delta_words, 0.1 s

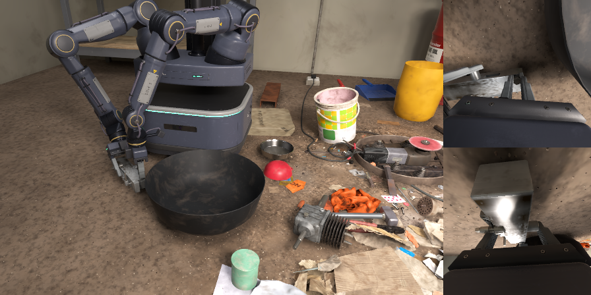R -351 660 1071, 38 77 -52, 81 0 59, 81. L -291 631 1004, 1 100 1, 37 0 -93, 16. Camera 695, 0 46 89, 100 -1 0

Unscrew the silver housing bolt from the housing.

R down 2 tipaway 0 close 10 L left 1 near 2 ccw 27 close 16
